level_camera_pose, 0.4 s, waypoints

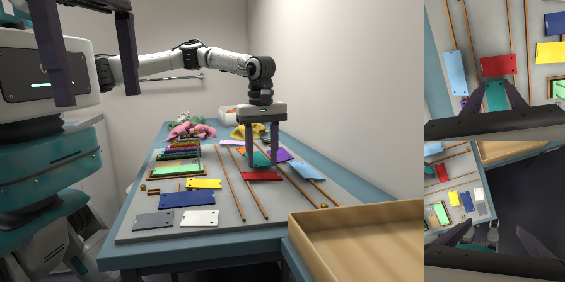R -160 17 386, 0 100 0, -32 0 -95, 128. L 127 255 698, 0 100 0, -99 0 -10, 55. Base. Camera 294, -2 26 97, 100 7 0
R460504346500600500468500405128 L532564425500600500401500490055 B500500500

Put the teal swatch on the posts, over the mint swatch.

L519546426500600500413500450047
